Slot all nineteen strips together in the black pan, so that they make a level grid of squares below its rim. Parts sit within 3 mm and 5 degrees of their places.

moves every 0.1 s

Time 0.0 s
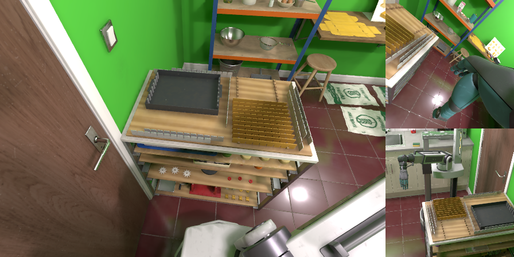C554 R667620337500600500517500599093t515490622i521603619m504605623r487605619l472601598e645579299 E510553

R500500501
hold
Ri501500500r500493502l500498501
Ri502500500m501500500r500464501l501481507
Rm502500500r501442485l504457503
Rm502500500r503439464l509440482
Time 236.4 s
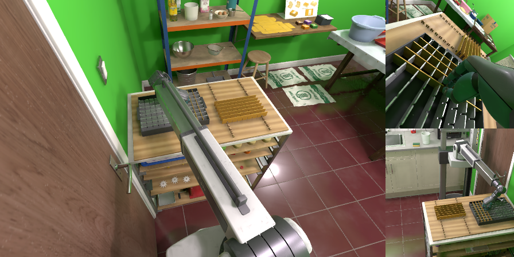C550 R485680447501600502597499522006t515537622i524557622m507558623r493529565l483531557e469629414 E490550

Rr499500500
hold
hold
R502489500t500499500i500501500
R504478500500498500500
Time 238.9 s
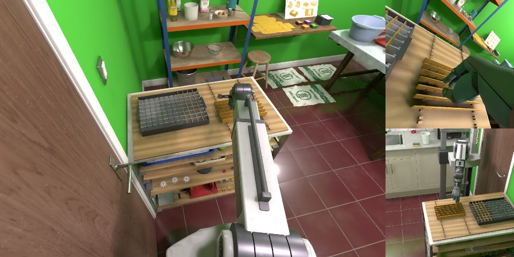C550 R553669435500600506510494599008t515536622i524559622m506559623r492531578l482532570e552620379 E490550

R536500493501482500500
R536501494501481500500
R534505494501482499500
R530511495500484499500
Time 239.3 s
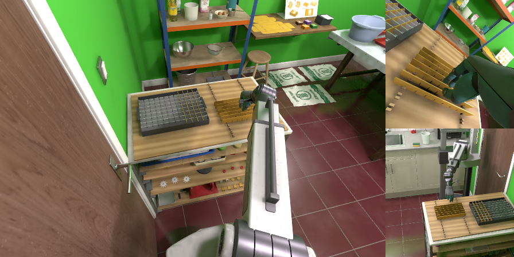C550 R568670432499600507484493598008t515536622i524559622m506559623r492531578l482532570e570621378 E490550

R519516497500490500500
R509517499
R502512500500499500500
hold
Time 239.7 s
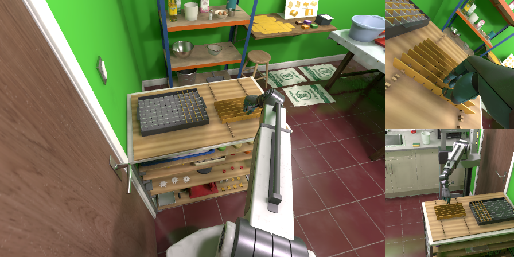C550 R573676431498600507475493597008t515536622i524559622m506559623r492531578l482532570e577626378 E490550

hold
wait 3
R499500501
hold
hold
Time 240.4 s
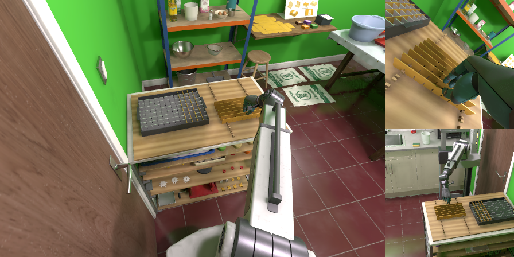C550 R573676431498600507475493597008t515536622i524559622m506559623r492531578l482532570e577626378 E490550

hold
R500507500
R500513500
R500515500
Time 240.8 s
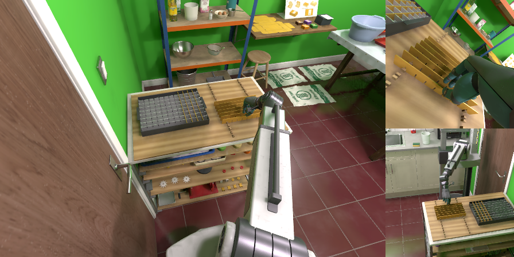C550 R573679431498600507475493597008t515536622i524559622m506559623r492531578l482532570e577628378 E490550

R500513500
R500511500500501500500
R500509501
R500506501
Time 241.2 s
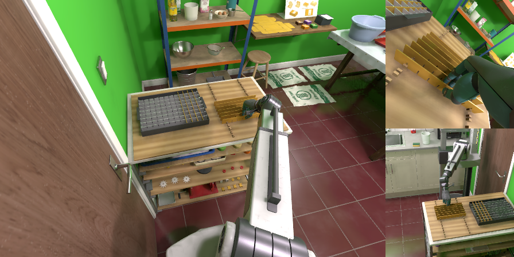C550 R573683431498600507476493597008t515536622i524559622m506559623r492531578l482532570e577632378 E490550

hold
hold
Rt500503500i500498500m500498500
Rt500506500i500495499m500494500
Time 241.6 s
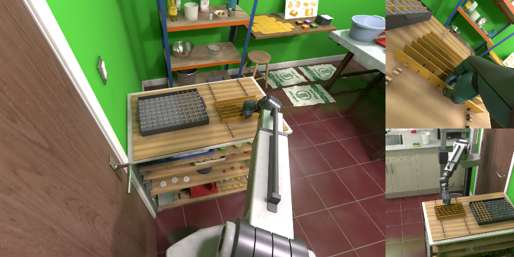C550 R573684431498600507476493597006t515538623i524558622m506558623r492531578l482532570e577633378 E490550

Ri500495499
Rt500505500i500495499m500495500
Rt501505497i499499499m500498498r500500498l500500499
Rt501506497r500499496l501499497
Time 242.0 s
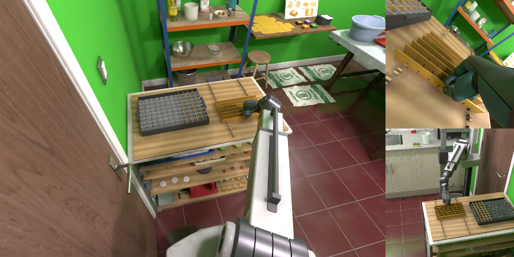C550 R573684431498600507476493597000t515540623i524555621m506555623r492531578l482532570e577633378 E490550

Rl501499496
Rt501505498r500499496l501499496
Rr500499496
hold
Rt500504498r500500497l501500499
Rt500506498i500498500m500497499
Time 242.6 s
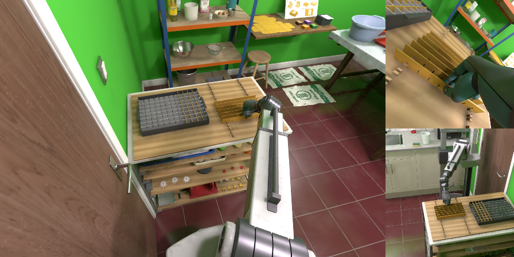C550 R573684431498600507476493597000t515541622i523555621m506555623r492530572l483531564e577633378 E490550

R500496500t501511496i499495499m500494498r500500497l501500498
R500491500t502514494i499493498m499492497r500499496l501500497
R500483501t502514494r500499496l501500497
R500477501t502515494r500499496l501500497
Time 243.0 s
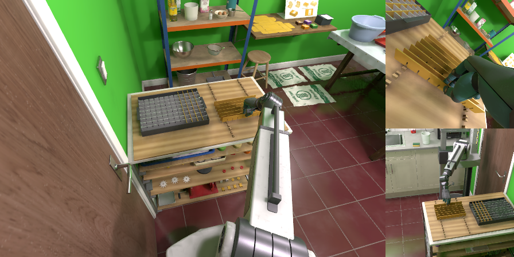C550 R573679431498600507476493597000t515541622i524554621m505554623r492529569l483531561e577630378 E490550

R500474501r500499496l501500497
R500478500r500500496
R500487501
hold
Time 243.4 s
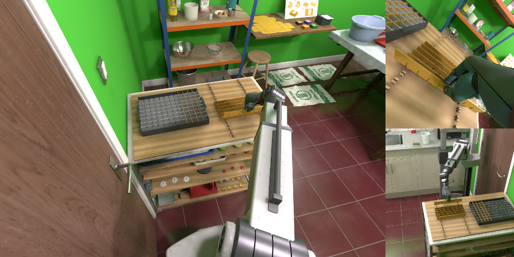C550 R573671431498600507476493597000t515541622i524554621m505554623r492529565l483531558e577623378 E490550

Rr499500497l500500499
hold
R499498500
R496489501500501500500
R491481502500504500500
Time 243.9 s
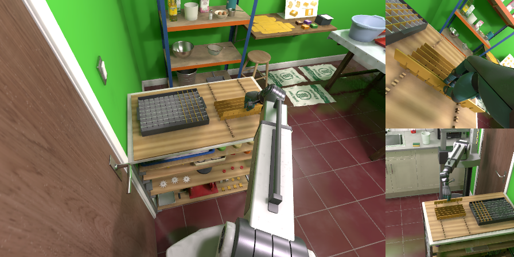C550 R572668431498600507477493597000t515541622i524554621m505554623r492528564l483531556e576621377 E490550

R479484504499510500500
R468492506499515499500
R461498508500518499500
R459500508500519499500
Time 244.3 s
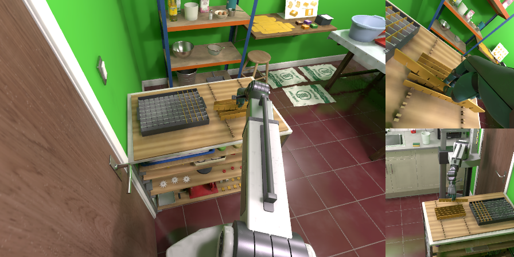C550 R559665433501600506499494600000t515541622i524554621m505554623r492528564l483531556e561617378 E490550

R458500507500519499500
R458500507500520499500
R458500508500520500500
R459500508500519500500
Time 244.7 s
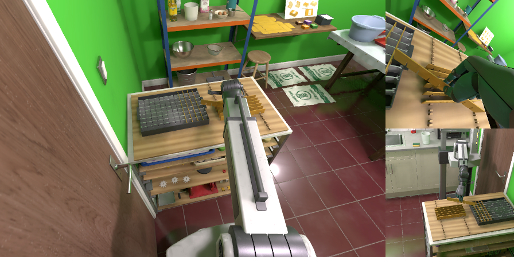C550 R541665436503600506527494596000t515541622i524554621m505554623r492528564l483531556e539617380 E490550

R460500508500519500500
R460500507499519500500
R459500508499520500500
R459500508499520500500
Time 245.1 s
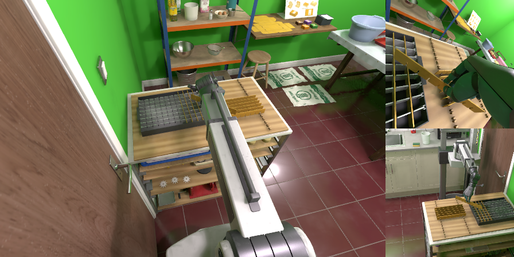C550 R524665438505600504552494585000t515541622i524554621m505554623r492528564l483531556e518617385 E490550

R459500508499519500500
R459500508499519500500
R459500508499519500500
R460500508499519500500
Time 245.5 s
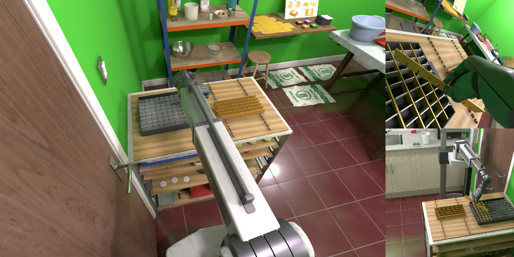C550 R507665441506600501574495567000t515541622i524554621m505554623r492528564l483531556e497617394 E490550

R460500508499519500500
R460500508499519500500t501515494m500492496
R459500508499519500500
R460501507499519501500
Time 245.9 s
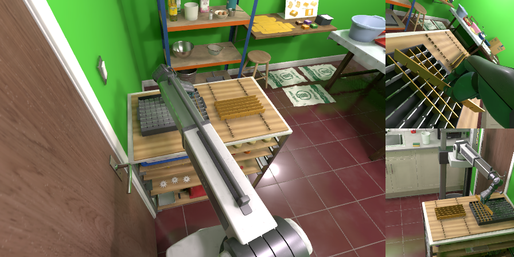C550 R490665443506600499590495544000t514541622i524554621m506554623r492528564l483531556e477617404 E490550

R462501507499519501500
R466502507499517500500
R477508505499511500500
R489513503500505500500
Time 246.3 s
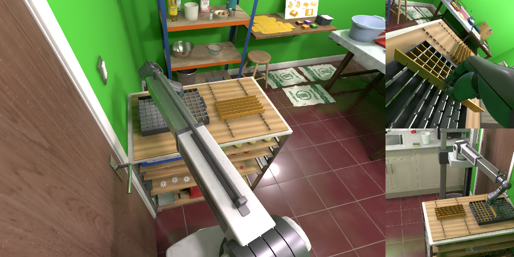C550 R478668445506600496597495525000t514541622i524554621m506554623r492528564l483531556e461618414 E490550

R498510501500502501500
hold
hold
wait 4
R502499500
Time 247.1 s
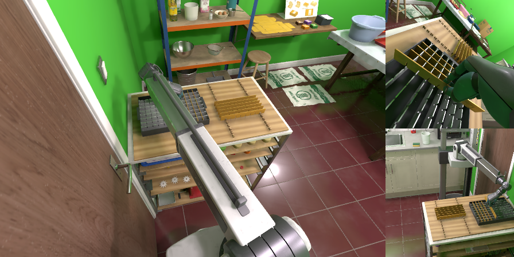C550 R477669445505600496597496524000t514541622i524554621m506554623r492528564l483531556e460620415 E490550

hold
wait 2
R501501501
R501503500500501501500
R501505500
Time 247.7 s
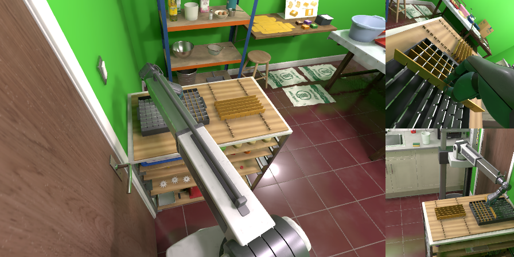C550 R477670445504600496597496524000t514541622i524554621m506554623r492528564l483531556e461621415 E490550

R502506500
R502506501
R501505501
R501504501
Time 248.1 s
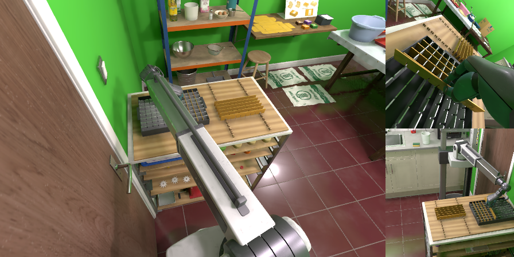C550 R477672445504600496597497523000t514541622i524554621m506554623r492528564l483531556e461623415 E490550

R501503501
R501503502
R500502502
R501502501
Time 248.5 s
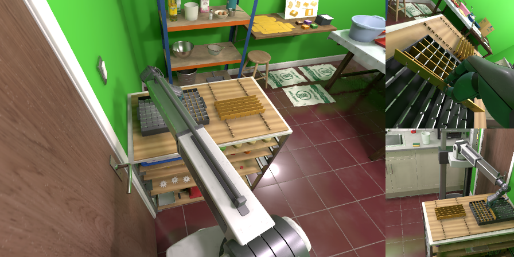C550 R477674446504600496597497523000t514541622i524554621m506554623r492528564l483531556e461624415 E490550

R501502501501500500500
R501503500502500501500
R501504500
R501505500502500501500
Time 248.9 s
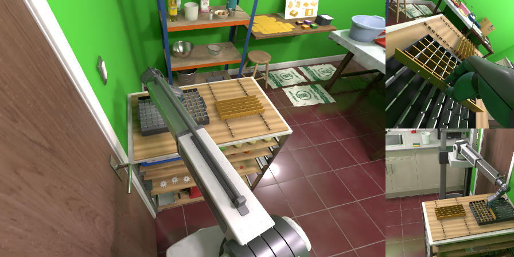C550 R477675446503600498597497523000t514541622i524554621m506554623r492528564l483531556e461625414 E490550

R501505499503500501500
hold
hold
R501500501
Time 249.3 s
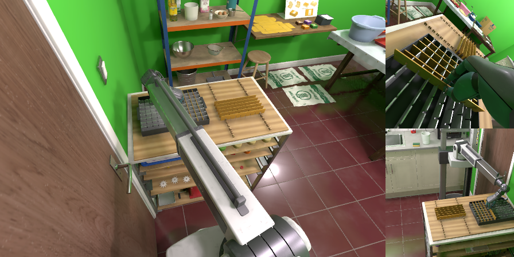C550 R477676445503600501597497523000t514541622i524554621m506554623r492528564l483531556e462626413 E490550

hold
hold
R501503500
R501506500
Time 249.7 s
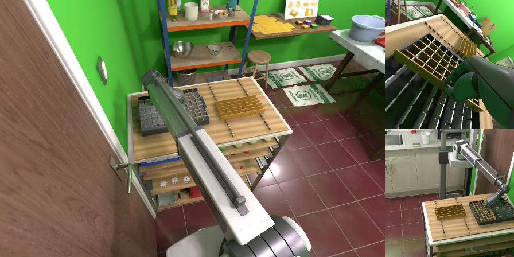C550 R477677445503600501597497523000t514541622i524554621m506554623r492528564l483531556e462627413 E490550

R501507500
R501507500t502511495i499496499m500494497
Rt501504499i500499500m500498499r500500499
Rt500499500i500501500m500501500r500500501
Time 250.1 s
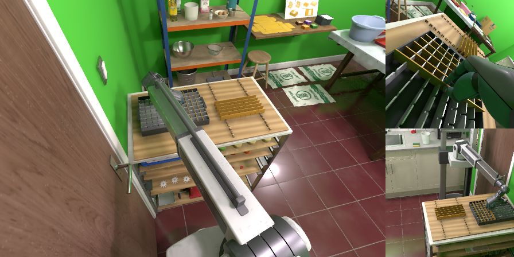C550 R477680445503600501597497523000t515540622i524554621m506554623r492528564l483531556e462629412 E490550

Rr499500500
R501500500i500501500m500501500r500500499
Rt500500499i500501500m500501500r500500499
Rt500497500i500503501m500504500
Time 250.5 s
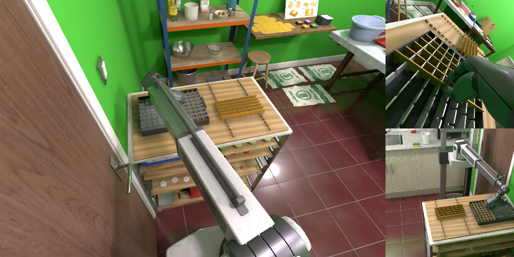C550 R477680445503600501597497523002t514539622i524556621m506556623r492528564l483531556e462629412 E490550

Rt500496500m499505500
Rt500497500m499505500
hold
Rm500503501
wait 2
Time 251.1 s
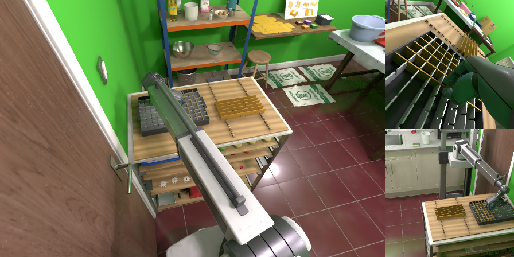C550 R477680445503600501597497523008t514536622i524558622m505559622r492528564l483531556e462629412 E490550

R503488500500499500500i500501500m500503501
R506477500500498500500
R516474499500493500500i500501500m500501500r500500502l500500502
R528478498500487500500m501498500r500500503l500499505
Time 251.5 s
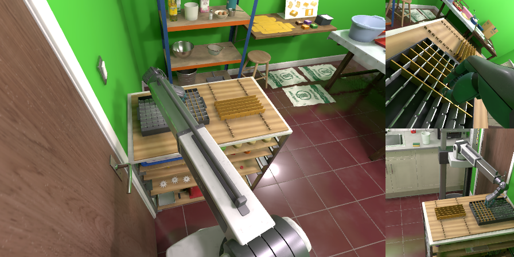C550 R482671445503600501595497530010t514536622i524559622m505562623r492528565l482531557e465623411 E490550

R538487496500483500500m501497500r499502509l500501507
R541495496500481500500r499501507l500501510
R542499496500480499500t501500500
R542500496501480499500r500501503l500501504
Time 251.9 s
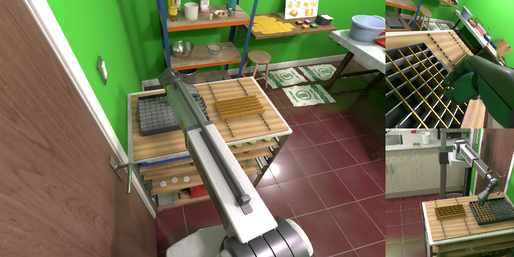C550 R498669443503600502583497555009t515536622i524559622m506559623r491529574l482531566e483620402 E490550

R542500496501480499500r500501503l500501502
R543500496501480500500l500501502
R543500496500480500500r500501502l500501502
R542500496500480500500l500501502
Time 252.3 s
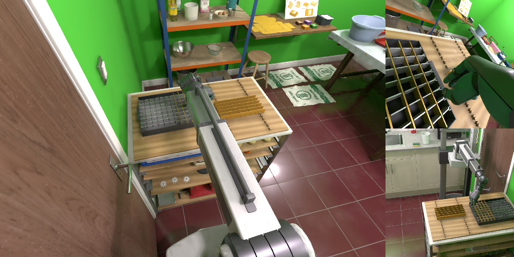C550 R516669442503600503564496577008t515536622i524559622m506559623r491531577l482532569e504620393 E490550

R542500496501480499500r500501501
R543500496501480499500
R542500496501480500500l501500501
R542500496501480500500
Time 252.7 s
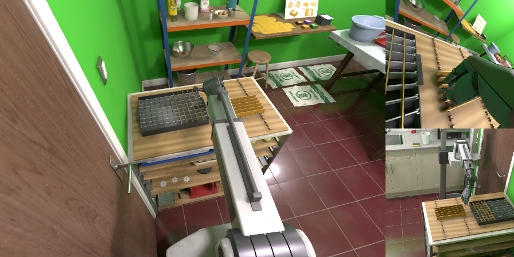C550 R533669440502600505539495592008t515536622i524559622m506559623r491532578l482532570e525620387 E490550

R542500496501480500500
R542500496500480500500l500500501
R542500496500480500500
R543500496501480499500
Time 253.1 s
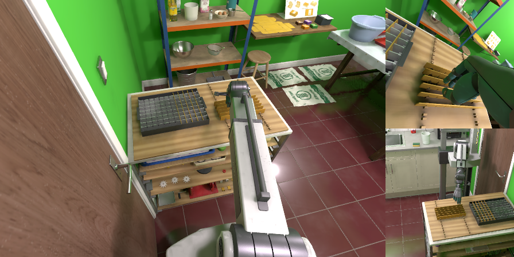C550 R550669439500600506511494599008t515536622i524559622m506559623r491532578l482532570e546620383 E490550

R542501496501480500500
R542501496500480500500
R540504497500481500500
R536508497501483500500
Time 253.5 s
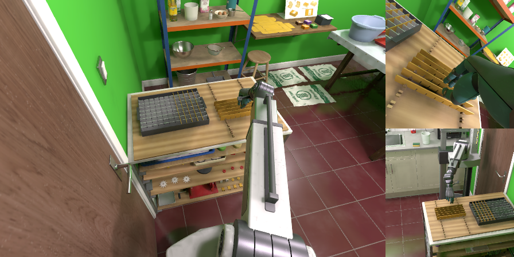C550 R567670437499600507483493598008t515536622i524559622m506559623r491532578l482532570e568621383 E490550

R524515498500488500500
R511519499
R503514500
hold
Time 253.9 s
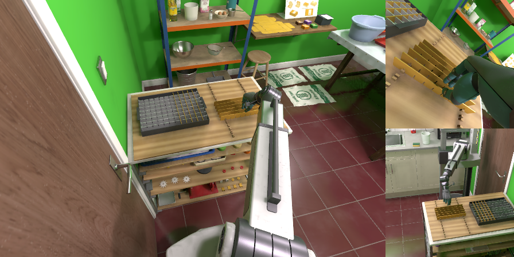C550 R572676437498600506476493597008t515536622i524559622m506559623r491532578l482532570e576626384 E490550

hold
hold
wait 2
R498500501
hold
